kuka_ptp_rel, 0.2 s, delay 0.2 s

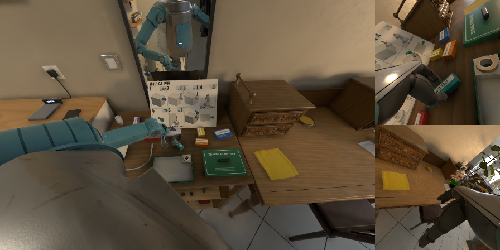R joints 27 59 -3 122 54 -91 28, 451 -370 289, 0 0 -100, 100 0 0, 96, tips 15 -12 123, 21 106 124, 4 106 125. L joints -17 49 -2 111 34 -46 17, 374 385 26, 0 0 -100, -100 8 0, 25, tips 15 -26 125, 21 -66 126, 4 -67 125. Torso joints 377. Base. Head 42 48. Camera 105 53 633, 50 45 -74, 67 -74 0

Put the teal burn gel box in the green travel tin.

L: PTP_REL {A1 -1.27, A2 8.50, A3 -0.83, A4 0.19, A5 11.99, A6 5.15, A7 -9.05}
L: GRIP(9.3)
L: SET_index({index_x 0.5, index_y 1.1, index_z -0.5})
L: SET_middle({middle_x 0.9, middle_y 2.7, middle_z -0.5})
